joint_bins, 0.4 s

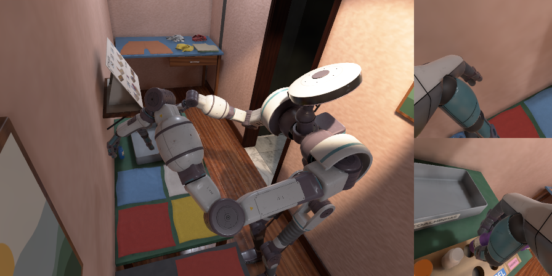R joints 6 46 35 111 29 -85 36, 500 -719 110, 0 0 -100, 69 -73 0, 24, tips 21 34 153, 30 78 155, 6 79 154. L joints 101 9 -53 89 41 -108 56, 784 -101 446, 0 0 -100, -100 0 0, 119, tips 22 14 152, 30 -130 154, 6 -130 154. Torso joints 496. Base. Camera 758 682 1110, -26 -74 -62, -96 28 7

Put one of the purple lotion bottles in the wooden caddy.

128 127 127 129 127 128 129 19 128 128 128 128 128 128 128 128 128 128 128 128 128 128 128 128 255 128 128 128 128 128 128 128 128 128 128 128 128 128
